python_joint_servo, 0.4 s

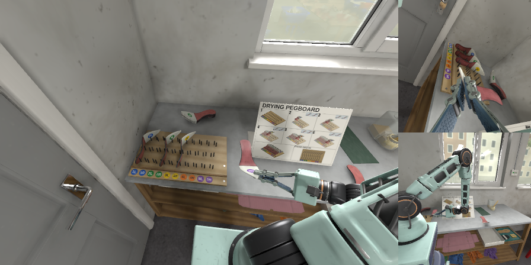R joints 66 47 8 128 48 70 -46, 307 -56 189, 35 88 -33, 64 3 76, 3. Torso joints 410. Base. Head 6 49. Camera -2 143 763, 66 7 -75, 10 -99 0
arm.servo_j([1.159, 0.819, 0.132, 2.239, 0.832, 1.218, -0.806])
arm.gripper.move(0.003)
torso.move(0.410)
base.move(0.000, 0.000, 0.000)
head.move(0.101, 0.852)

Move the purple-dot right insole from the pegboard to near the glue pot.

arm.servo_j([1.160, 0.819, 0.132, 2.238, 0.832, 1.219, -0.807])
arm.gripper.move(0.000)
base.move(0.000, -0.008, 0.000)
head.move(0.098, 0.850)
